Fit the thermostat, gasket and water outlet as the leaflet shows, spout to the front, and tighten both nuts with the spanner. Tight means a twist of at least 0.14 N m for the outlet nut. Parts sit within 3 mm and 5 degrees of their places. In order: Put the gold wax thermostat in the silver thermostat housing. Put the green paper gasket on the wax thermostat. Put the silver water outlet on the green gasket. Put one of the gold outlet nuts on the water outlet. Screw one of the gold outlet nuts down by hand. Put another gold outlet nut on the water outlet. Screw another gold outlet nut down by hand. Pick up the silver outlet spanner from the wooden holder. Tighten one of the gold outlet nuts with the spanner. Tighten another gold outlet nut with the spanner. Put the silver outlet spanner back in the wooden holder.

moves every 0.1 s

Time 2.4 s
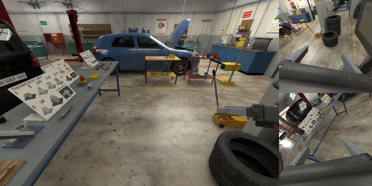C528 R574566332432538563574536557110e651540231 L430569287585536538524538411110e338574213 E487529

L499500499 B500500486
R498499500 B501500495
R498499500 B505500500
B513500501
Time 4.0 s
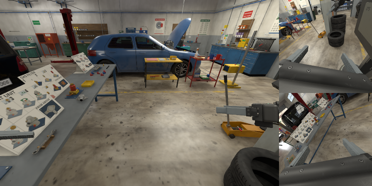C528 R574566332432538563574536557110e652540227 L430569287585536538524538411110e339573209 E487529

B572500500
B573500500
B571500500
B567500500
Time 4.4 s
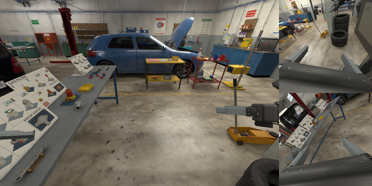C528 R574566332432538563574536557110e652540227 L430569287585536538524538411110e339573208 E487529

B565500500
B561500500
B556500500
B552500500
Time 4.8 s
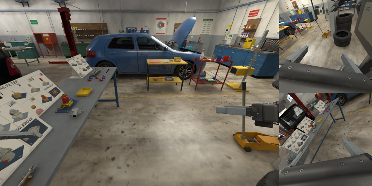C528 R574566332432538563574536557110e651540228 L430569287585536538524538411110e339573210 E487529

B545500499
B539500500
B532500500
B525500500
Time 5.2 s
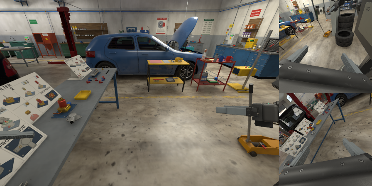C528 R574566332432538563574536557110e651540229 L430569287585536538524538411110e339573211 E487529

B518500500
B510500500
B503500502
B500500507
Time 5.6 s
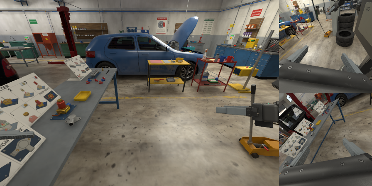C528 R574566332432538563574536557110e651540230 L430569287585536538524538411110e338573213 E487529

B499500516
B499500526
R498501502 L499500501 B500500536
L499500500 B500500544
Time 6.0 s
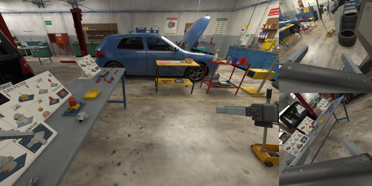C528 R574566332432538563574536557110e651541229 L430569287585536538524538411110e338573215 E487529

L499500499 B500500552
B500500559
B500500564
R499500501 B500500571
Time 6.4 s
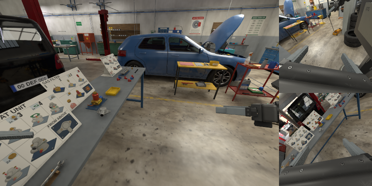C528 R574566332432538563574536557110e651541228 L430569287585536538524538411110e338573216 E487529

R499500501 L499500500 B500500575
B500500578
B500500580
B500500583
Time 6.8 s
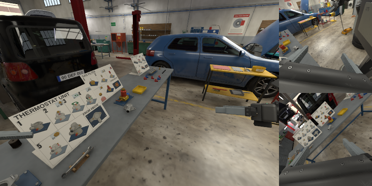C528 R574566332432538563574536557110e651541227 L430569287585536538524538411110e338573217 E487529

B500500583
B500500582
B500500580
B500500576
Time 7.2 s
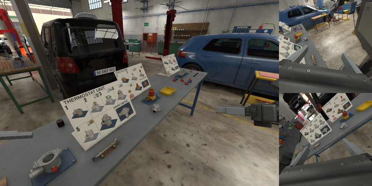C528 R574566332432538563574536557110e651541227 L430569287585536538524538411110e338573216 E487529

B500500572
B500500568
B500500563
B500500555
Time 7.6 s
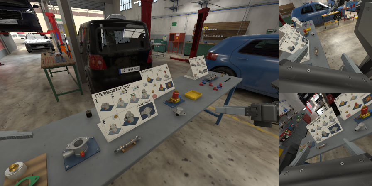C528 R574566332432538563574536557110e651541229 L430569287585536538524538411110e338573215 E487529

B500500548
L501500500 B500500540
R501500499 B500500531
L501500501 B500500521
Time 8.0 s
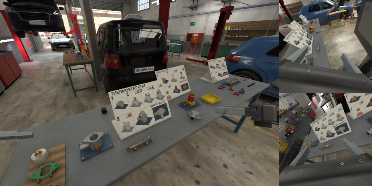C528 R574566332432538563574536557110e651541231 L430569287585536538524538411110e338573213 E487529

B500500512
R502500500
hold
hold
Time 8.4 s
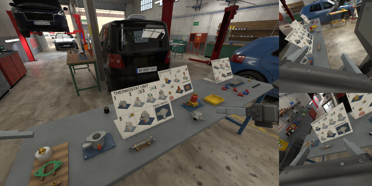C528 R574566332432538563574536557110e651541231 L430569287585536538524538411110e338573212 E487529

hold
L500500500
hold
hold
E502505
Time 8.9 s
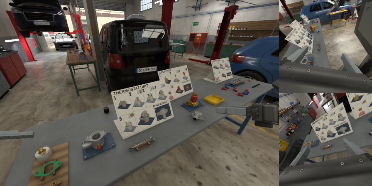C528 R574566332432538563574536557110e651541231 L430569287585536538524538411110e338573212 E487529

E508525
E517552
E523572
E523571
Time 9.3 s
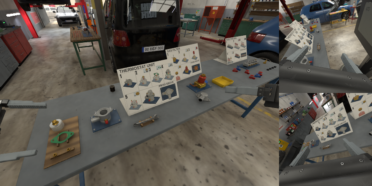C540 R581561328437538568577536552110e651535222 L434563293588536532518538409110e338568225 E491541

E516549
hold
hold
hold
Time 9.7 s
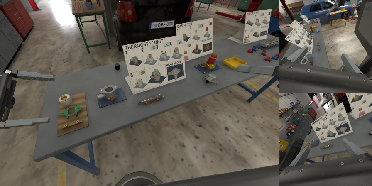C548 R586558325440538570580536549110e650532216 L437560296589536529514538409110e338565233 E493548

hold
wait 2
L493507508497496501460
L486515518494491502460
L478523527492487503460
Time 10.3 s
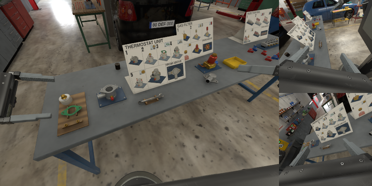C548 R586558325440538570580536549110e650532216 L434564301586539534521533408096e338565233 E493548

L473529533490484504460
L471532535488483505467
L470532536488482505500
L469533537488481505500
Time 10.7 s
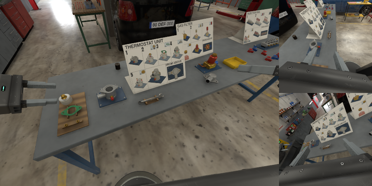C548 R586558325440538570580536548110e651532216 L423576314575549544538522410056e339568236 E493548

L469533537488481505500
L469533536488481505500
L469533536488481505500
L469533536487481505500e507505527
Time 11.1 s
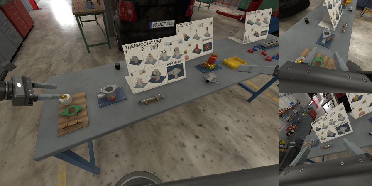C548 R586558325440538570580536548110e651532216 L409591331557563553562509422056e341573246 E493548

L469533536487481505500e506497526
L468532535488481506500e506493525
L468532534488481506500e506490525
L470530532489482505500e507489526
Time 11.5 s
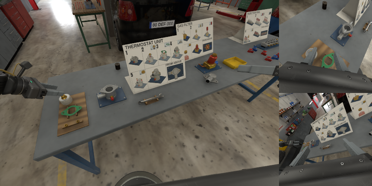C548 R586558325440538570580536548110e650532216 L397605345538576552580501440056e344571256 E493548

L473528530490483505500e508489526
L479521523492487504500e508493522
L485514516495491503500e506496515
L491507508497494502500
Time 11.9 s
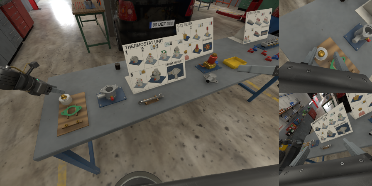C548 R586558325440538570580536548110e650532216 L389613353527583550588500453056e347568264 E493548

L497502503
hold
hold
hold
L498509503500500500484
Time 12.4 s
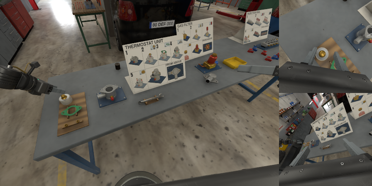C548 R586558325440538570580536549110e650532216 L388613354525583550589500454056e347568266 E493548

L496518505
L496522503
L498521501
L500519500
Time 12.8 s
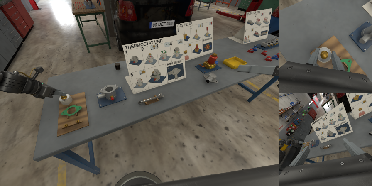C548 R586558325440538570580536548110e651532216 L387622355525583549589500454040e348571265 E493548

L500517500
L500510500
hold
hold
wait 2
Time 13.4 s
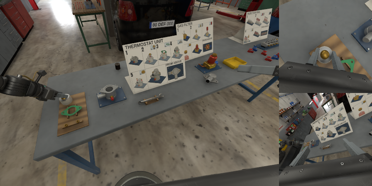C548 R586558325440538570580536549110e650532216 L387625355525583549589500454040e348573265 E493548

L500500500500500500477
hold
hold
hold
hold
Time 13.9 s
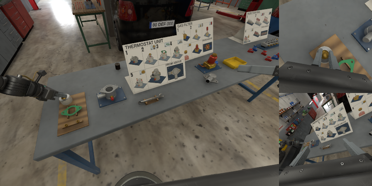C548 R586558325440538570580536548110e651532216 L387626355525583549589500454021e348573265 E493548

hold
L500498500
L500488500
L501475500
L503464499
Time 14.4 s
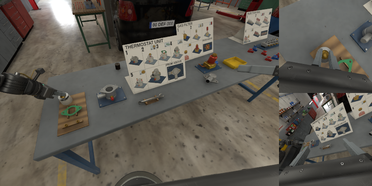C548 R586558325440538570580536548110e651532216 L387623355525583549589500454021e348571265 E493548

L509461498e499478506
L524467498e501474510
L538476496e504478513
L548485495e507481517
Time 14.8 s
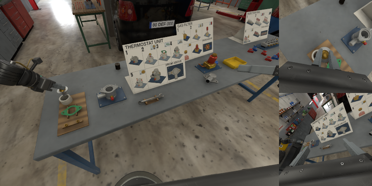C548 R586558325440538570580536548110e651532216 L396608354525583550589500455021e349562269 E493548

L553490495e510481521
Re500501500 L554493495e515482526
Re500499500 L555492494e518479529
L555493494e522481531
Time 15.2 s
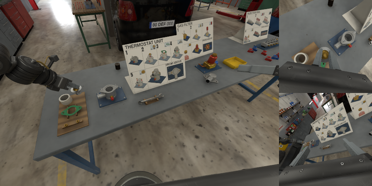C548 R586558325440538570580536548110e651532216 L418604352525583550589500455021e354554280 E493548

L553492494e526478532
L551493495e527474530
L546494495e528473527
L537494496
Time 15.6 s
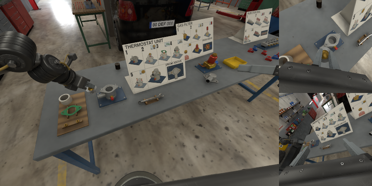C548 R586558325440538570580536548110e650532216 L439601349525583550589500455021e366544292 E493548

L526496497
L513499498
hold
hold
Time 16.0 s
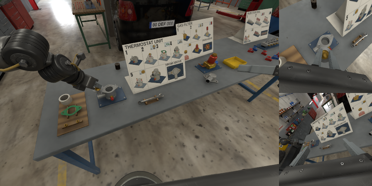C548 R586558325440538570580536548110e650532216 L446600349525583549589500455021e371542297 E493548

hold
hold
hold
L505501510
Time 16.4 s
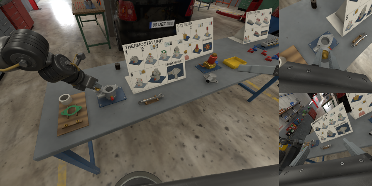C548 R586558325440538570580536548110e650532216 L446600349525583549589500454021e371542296 E493548

L510503521
L513504529
L514505530
L513509527
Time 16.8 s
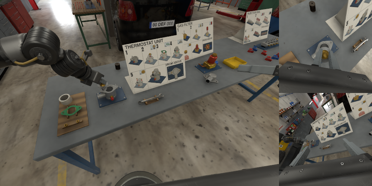C548 R586558325440538570580536548110e650532216 L451602359525583549589500454021e377544302 E493548

L510513522
L506517514
L502521506
L500522501
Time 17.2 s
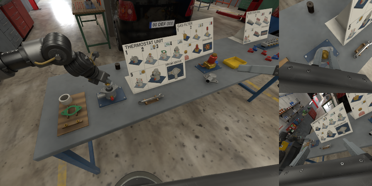C548 R586558325440538570580536548110e650532216 L454609365525583549589500454021e382549305 E493548

L499521500
L500515500
L500511499
L500508499
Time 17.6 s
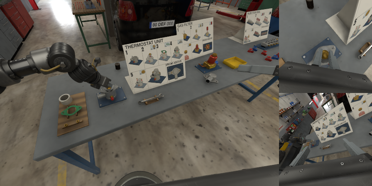C548 R586558325440538570580536548110e651532216 L454616365525583549589500454021e381554305 E493548

L500507500
L500504500
hold
hold
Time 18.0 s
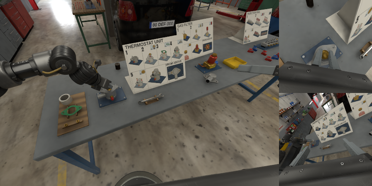C548 R586558325440538570580536549110e651532216 L454618365525583549589500454021e381555305 E493548

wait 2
L500500500500500500540
L500500500500500500540
L500500500500500500540
L500500500500500500540
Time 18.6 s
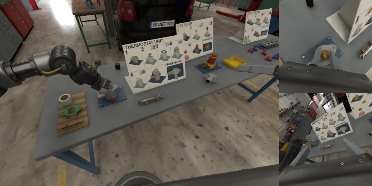C548 R586558325440538570580536549110e650532216 L454618365525583550589500454035e381555305 E493548

L500500500500500500540
L500500500500500500535
hold
hold
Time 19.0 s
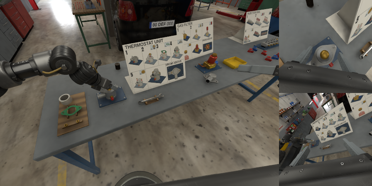C548 R586558325440538570580536549110e650532216 L454618365525583549589500454084e381555305 E493548

hold
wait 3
L499493500
L498481499e499485500
L489478494500503500500e489483493
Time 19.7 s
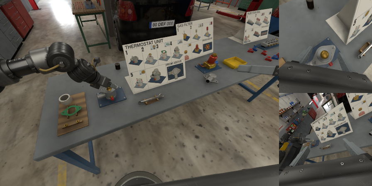C548 R586558325440538570580536548110e650533216 L453613365525583550589500454084e381553305 E493548

L475488484500508500500e470493478
L462501477500512499500e457506467
L455508473500514499500e453510459
L453512472501514499500
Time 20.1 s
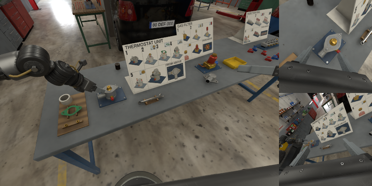C548 R586558325440538570579536549110e651532216 L438614356534583545580500440084e366553293 E493548

L454513472501514500500
L455513473500515500500
L456513473500515499500
L456513473500514499500
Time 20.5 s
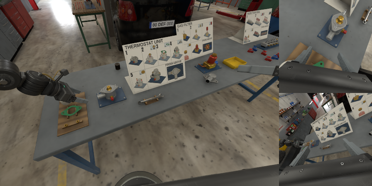C548 R586558325440538570579536549110e650532216 L419619345543582538566500425084e351557274 E493548

L458512474500513499500
L463510478500511500500
L473508484500508500500
L484505490500505500500
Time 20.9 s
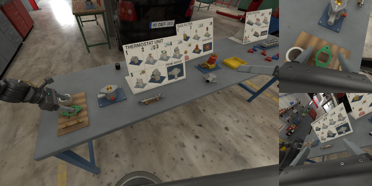C548 R586558325440538570580536549110e651533216 L405623336548582531554500416084e344558261 E493548

hold
L499500499
hold
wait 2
L500507500500500500496
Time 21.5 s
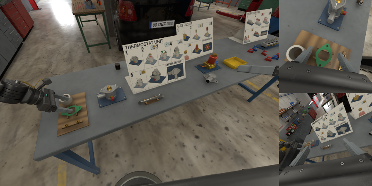C548 R586558325440538570580536549110e651532216 L404623336548582531554500416084e343558259 E493548

L499515499
L499519498
L499517499
L500515500
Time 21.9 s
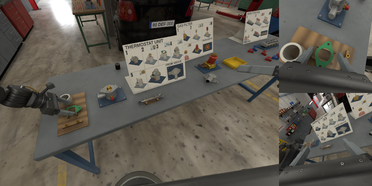C548 R586558325440538570580536549110e651532216 L404631335549582531554500416080e344561259 E493548

L500513500
L500508499
hold
hold
hold
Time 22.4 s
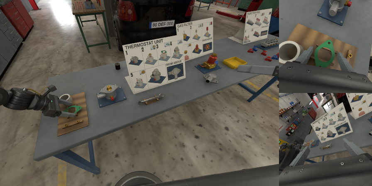C548 R586558325440538570580536548110e651532216 L404633335549582531554500416080e344563260 E493548

L500499500500500500484
hold
hold
L500500500
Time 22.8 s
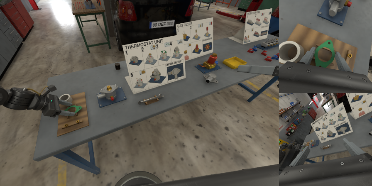C548 R586558325440538570580536548110e651532216 L404633335549582531554500416066e344562259 E493548

L500494500e500495501
L500484500e499490500
L502473501
L505467503
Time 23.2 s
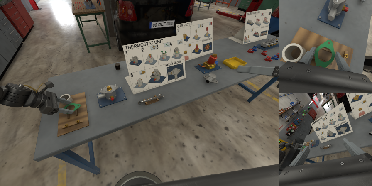C548 R586558325440538570580536549110e651533216 L404626335548582531554500416066e344560259 E493548

L513465508
L524471514
L534478520
L540485523
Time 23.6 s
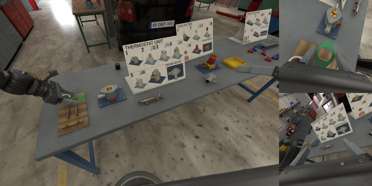C548 R586558325440538570580536548110e651533216 L415615342549582531554500416066e347555267 E493548

L543489524e521494539
L543490525e524493539
L541491523e525494536
L538491521e524494532
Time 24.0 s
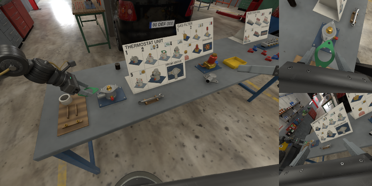C548 R586558325440538570580536548110e650532216 L432610351548582531554500416066e357552283 E493548

L532493517
L523494513
L514496508
L506498504
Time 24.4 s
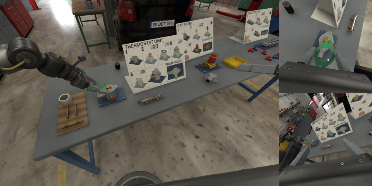C548 R586557325440538570580536548110e650532216 L441608356548582531554500416066e364550291 E493548

hold
hold
hold
hold
L508502505
